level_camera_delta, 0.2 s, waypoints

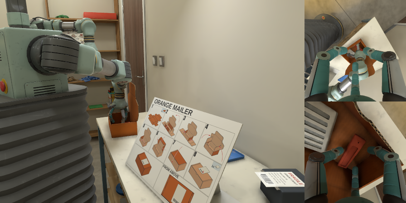R -207 414 1266, -5 100 8, -47 -9 88, 68, tips 0 -41 146, 36 21 147, -37 21 147. L -359 91 1278, 1 100 0, -16 1 99, 46, tips 0 31 146, 27 -15 146, -27 -16 147. Base. Camera 451, 0 23 97, 100 2 0

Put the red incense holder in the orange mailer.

R500467500500500500499t500500500i499499499m501499500 L500500500500500500501t500500500i500500500m500500500 B500500500
